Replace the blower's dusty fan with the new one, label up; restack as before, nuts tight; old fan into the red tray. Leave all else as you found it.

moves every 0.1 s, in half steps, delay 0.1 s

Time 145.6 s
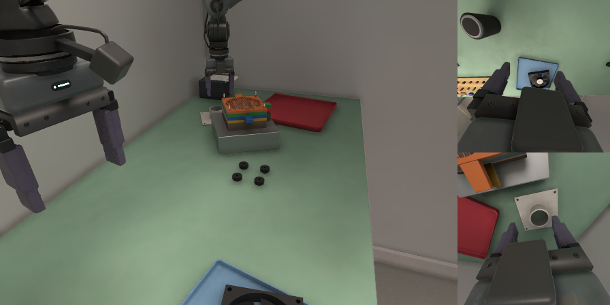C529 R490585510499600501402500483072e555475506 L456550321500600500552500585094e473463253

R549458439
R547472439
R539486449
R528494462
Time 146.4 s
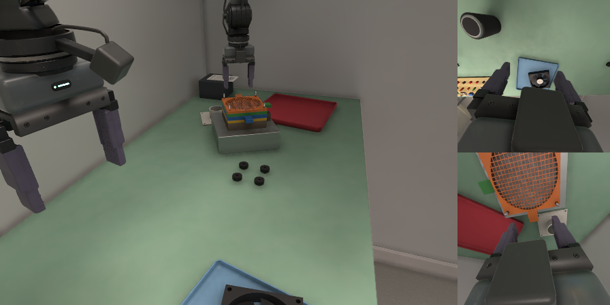C529 R505576493500600500402500482072e568472511 L456550321500600500552500585094e472463253

hold
hold
R500500500500500500463
hold
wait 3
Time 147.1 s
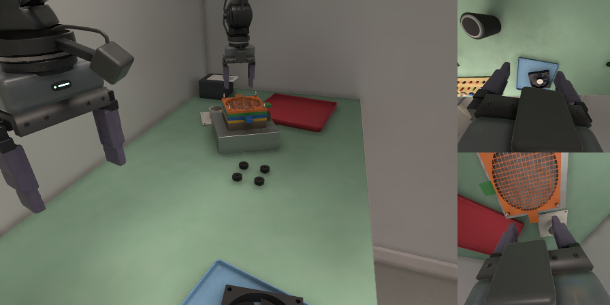C529 R505576492500600500402500482061e568472511 L456550321500600500552500585094e472463253

hold
hold
hold
hold
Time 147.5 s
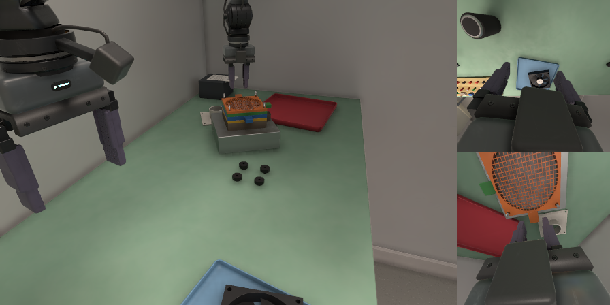C529 R505576492500600500402500482035e568472511 L456550321500600500552500585094e472463253

hold
R500514500e496500499
R500526502e489506497
R500532502
R500532500
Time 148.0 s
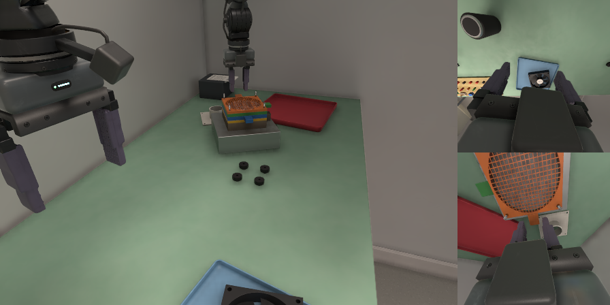C529 R505580493500600500402500483035e566474510 L456550321500600500552500585094e472463253

R500526498
R500516500
R500508502
hold
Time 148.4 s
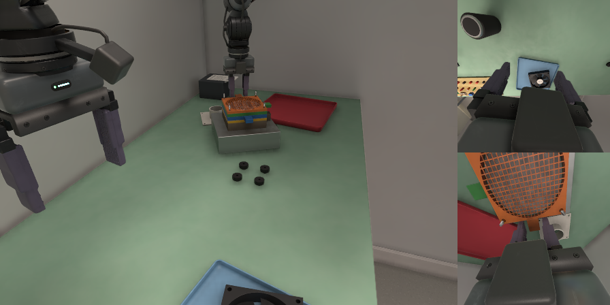C529 R505585493500600500402500482035e565476509 L456550321500600500552500585094e472463253

R500500500
hold
R500500500498500500464
hold
R500500500500500500500
